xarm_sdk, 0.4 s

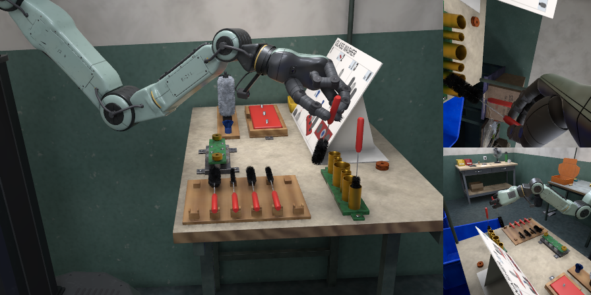R 832 -281 1075, 40 -79 -47, 91 41 8, 8, tips 19 42 148, 31 69 150, 8 69 150, -14 51 67. Base. Camera 713 -1136 1349, -11 92 -38, 99 10 -5
arm.set_servo_cartesian([831.5, -280.6, 1074.5, 170.3, 61.3, 105.7])
arm.set_gripper_position(62)
arm.move_thumb(19.2, 41.7, 148.0)
arm.move_index(30.8, 69.2, 149.7)
arm.move_middle(8.2, 69.1, 149.5)
arm.move_ring(-13.8, 51.5, 67.0)
base.move(0.0, 0.0, 0.0)

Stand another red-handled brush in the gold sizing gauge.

arm.set_servo_cartesian([853.1, -259.1, 1084.7, 169.1, 79.0, 107.8])
arm.set_gripper_position(0)
arm.move_thumb(20.3, 49.6, 145.5)
arm.move_index(29.4, 64.6, 147.9)
arm.move_middle(7.8, 64.5, 147.7)
arm.move_ring(-13.8, 51.5, 66.9)
base.move(0.2, 0.0, 0.0)
